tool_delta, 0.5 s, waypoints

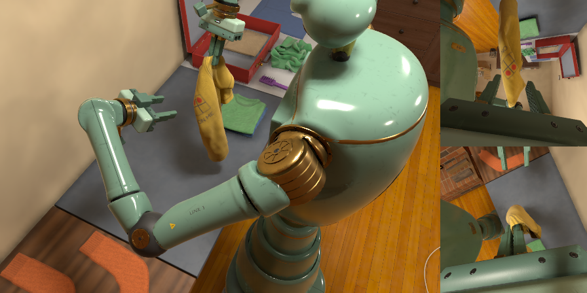R -12 570 771, -23 93 -30, -79 0 61, 3. L -141 642 659, 62 47 63, -62 -19 76, 50. Base. Camera 1862, 1 78 63, 100 -1 0

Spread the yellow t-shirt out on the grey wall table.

R502520504485500537501 L503491510489497489500 B500500500
